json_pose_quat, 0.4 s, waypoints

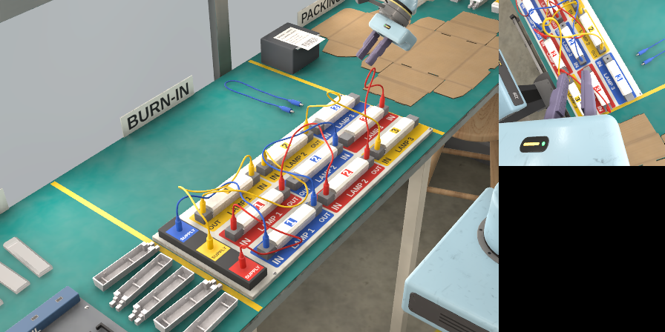R 507 -150 1020, 24 69 -68, 94 -34 -1, 21. Base. Camera -181 1002 1750, 53 -59 -61, -77 -64 -4
{"arm": {"position": [0.507, -0.150, 1.020], "rotation": [0.231, -0.753, -0.525, -0.323], "gripper": 0.021}, "base": [0.000, 0.000, 0.000]}

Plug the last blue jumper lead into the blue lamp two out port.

{"arm": {"position": [0.569, -0.151, 1.023], "rotation": [0.117, -0.873, -0.408, -0.240]}}
